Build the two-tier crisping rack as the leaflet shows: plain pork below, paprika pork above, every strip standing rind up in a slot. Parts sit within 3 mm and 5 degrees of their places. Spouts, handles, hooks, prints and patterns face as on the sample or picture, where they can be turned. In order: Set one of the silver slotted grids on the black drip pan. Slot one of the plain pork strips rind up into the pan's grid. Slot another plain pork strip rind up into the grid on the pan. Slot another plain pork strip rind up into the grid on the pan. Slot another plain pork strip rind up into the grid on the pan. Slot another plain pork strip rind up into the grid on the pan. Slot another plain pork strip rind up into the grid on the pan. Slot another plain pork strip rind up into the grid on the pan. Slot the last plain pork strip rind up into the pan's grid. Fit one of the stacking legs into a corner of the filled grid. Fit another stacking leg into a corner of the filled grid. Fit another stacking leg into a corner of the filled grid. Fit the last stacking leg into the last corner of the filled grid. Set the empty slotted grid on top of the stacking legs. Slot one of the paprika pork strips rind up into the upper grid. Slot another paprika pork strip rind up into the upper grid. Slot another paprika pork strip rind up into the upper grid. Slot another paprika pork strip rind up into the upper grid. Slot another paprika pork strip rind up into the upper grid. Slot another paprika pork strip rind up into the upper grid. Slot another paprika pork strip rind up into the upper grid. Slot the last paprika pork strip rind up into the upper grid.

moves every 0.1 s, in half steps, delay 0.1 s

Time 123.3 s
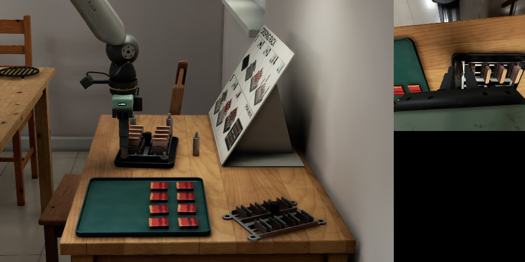C518 R458626605500600500494500600022e405498581

R504454501498502501508
R519460507496502505500
R537472517496502507500
R559486527496500507500
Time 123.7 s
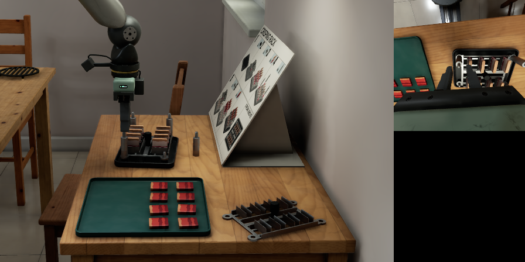C518 R459616606499600498495502600030e401495581

R577496535
R587504538
R589510538501498496500
R588516540504498495500
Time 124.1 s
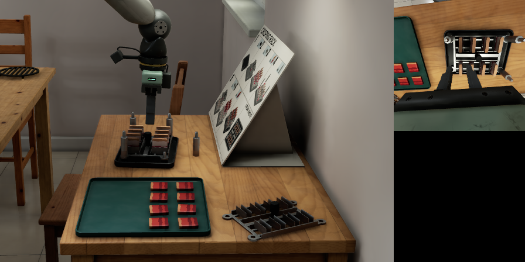C518 R473614612495600496495503600030e410504585

R586520540506498495500
R577522535504498495500
R564524529504500495500
R546522522
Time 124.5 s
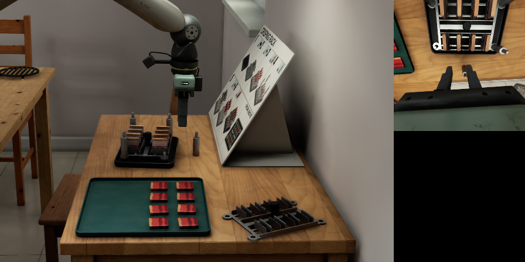C518 R494619621498600499493501600030e421519590

R528520512501502498500
R513512506
R504504501
R501500498501500498500
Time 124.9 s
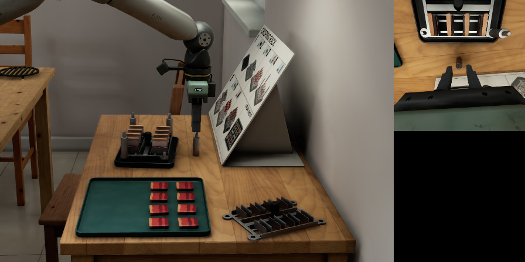C518 R501623625499600500494500600030e425527593

hold
hold
hold
hold
R500520500
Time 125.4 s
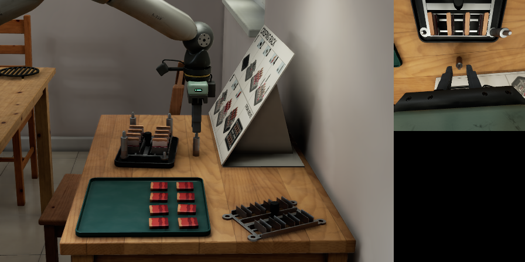C518 R501623624500600500494500600030e425527592

R502540499
R502544499
R500536500
R498524501
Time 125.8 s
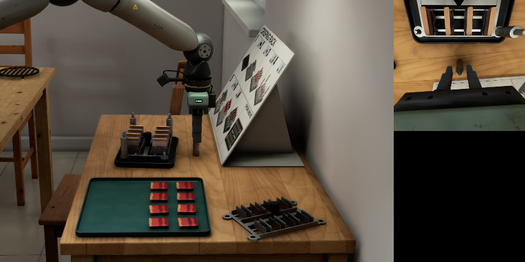C518 R502630624500600500494500600030e427530593

R500516500
R500508500
hold
hold
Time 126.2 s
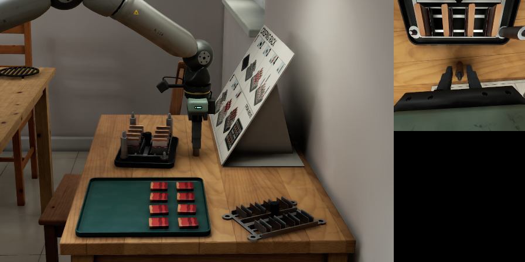C518 R501634624500600500494500600030e428532593

R500498500500500500470
hold
hold
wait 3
R500480500
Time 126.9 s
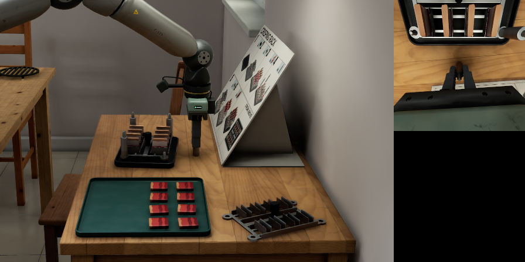C518 R501633624500600500494500600015e428532593

R495460494
R481442480
R464434465e469430464
R450436448
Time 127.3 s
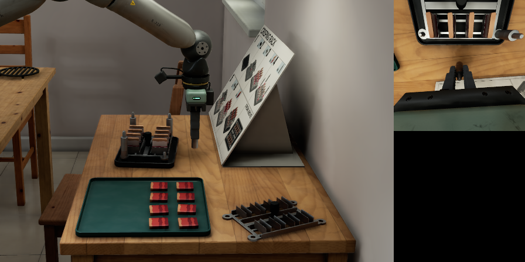C518 R500626622500600500494500600015e425526591

R441450439
R441470439
R447488447
R464506465
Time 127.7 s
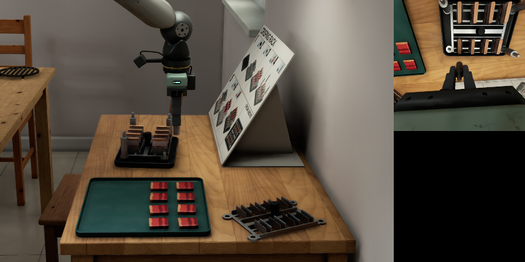C518 R487615610501600500494500600015e415509582

R482516482
R494514492
hold
hold
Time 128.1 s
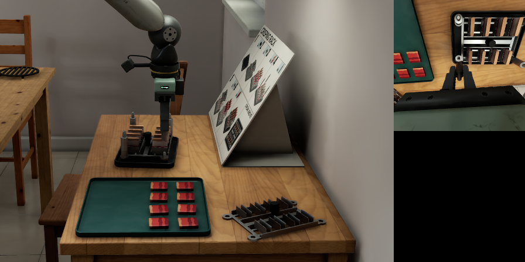C518 R482617605500600500494500600015e413506579

hold
R500516500
R500534500
R500536500
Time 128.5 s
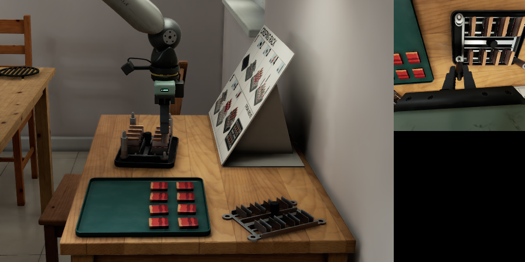C518 R482619605500600500494500600015e413507579

R500530500
R498524499
R500518500
R500514500
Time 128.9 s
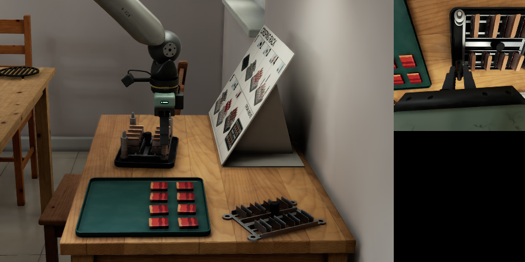C518 R482626605500600500494500600015e416510580

R500510500500500500510
R500506500500500500507
hold
hold
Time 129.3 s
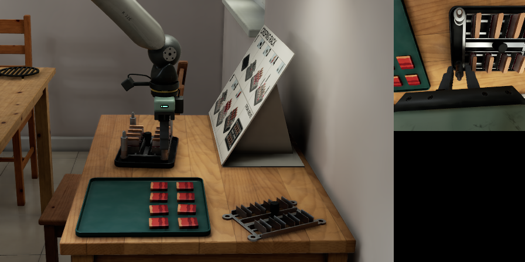C518 R482628605500600500494500600025e417511580

hold
hold
R500478500
R500458500
R502448499501504496500
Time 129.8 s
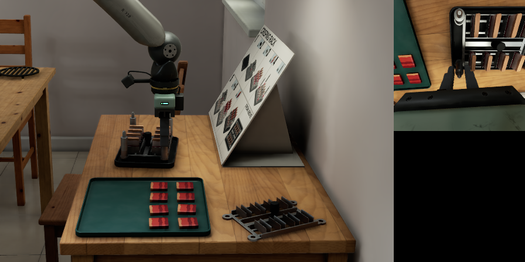C518 R482624605500600500494500600022e416510580

R509448492500506494510
R523454471500510492500
R541466452501512488500
R557480431500512485500
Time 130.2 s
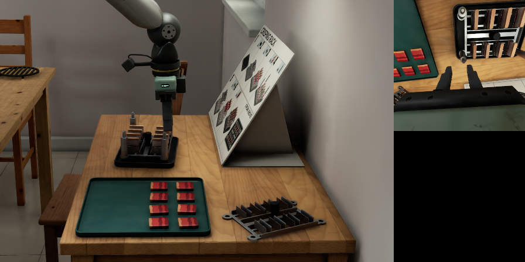C518 R486614600506600500500500600032e411504579

R567492421498512485500
R572500417498510487500
R570504416498506487500
R570508416496506486500
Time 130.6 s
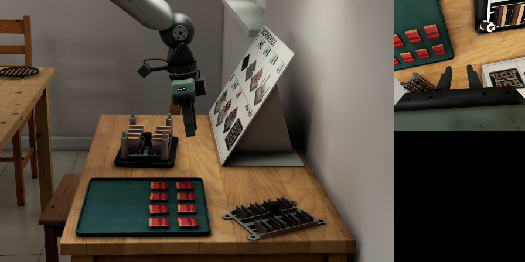C518 R501612583516599498508501600032e414507573

R570512418496506486500
R570516418495504488500
R570516416495504488500
R570518418498506487500
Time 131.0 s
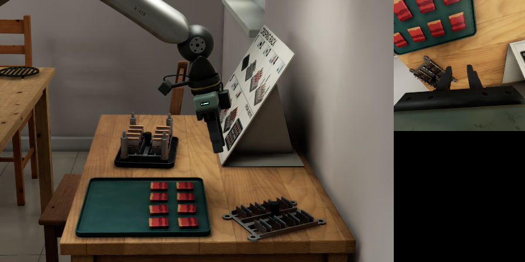C518 R514614566524597495512503599032e420516566

R568520418498506487500
R570522418496506484500
R568524422496508484500
R562528429499510483500
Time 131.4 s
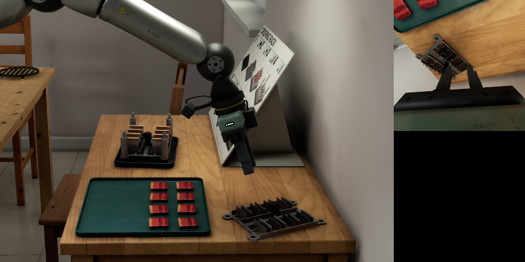C518 R529619548533594491517504599032e427529559

R554528436501510484500
R535522458502510486500
R519516478501508488500
R508508494500504492500
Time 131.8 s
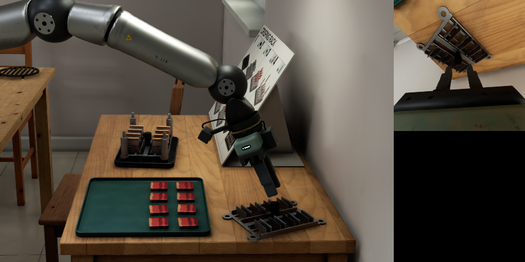C518 R541625534543589488525501597032e431543554

R502502499
hold
hold
R499514502
R499528502
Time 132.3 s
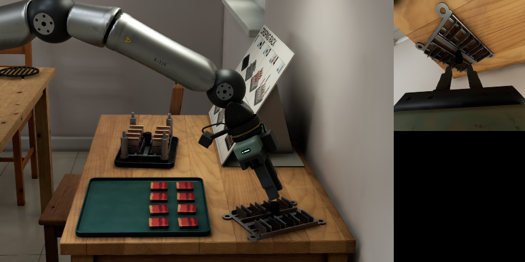C518 R542626533545588488526500597032e431543554

R500532500
R500526500
R500518500
R500510500
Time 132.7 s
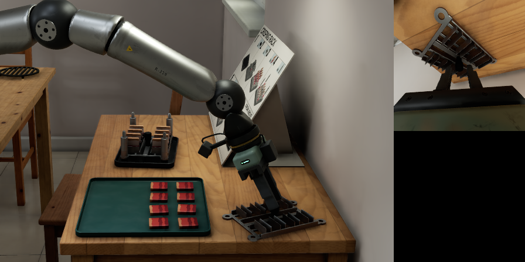C518 R542632533545588488526500597032e432547554

R500506500
hold
hold
R500500500500500500468
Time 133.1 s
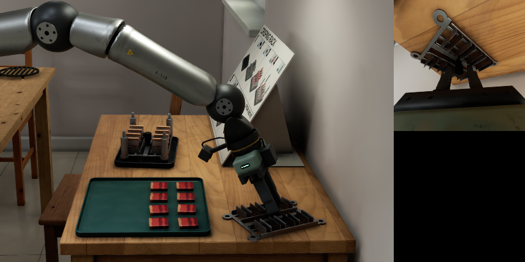C518 R542633533546588488526500597032e432548554

hold
hold
hold
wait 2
R499486502500496500500
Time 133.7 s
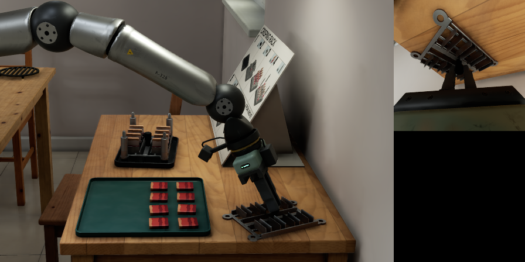C518 R542633533546588488526500597016e432548554

R494470505500490500500
R481452522500480500500
R466444544500472500500e468422480
R452448563500470500500
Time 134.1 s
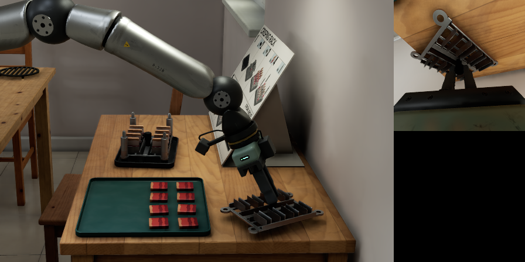C518 R540628535546588492518500598016e430541552

R443456573500472500500
R439462580500476500500
R437468582500478500500
R437472582502478501500
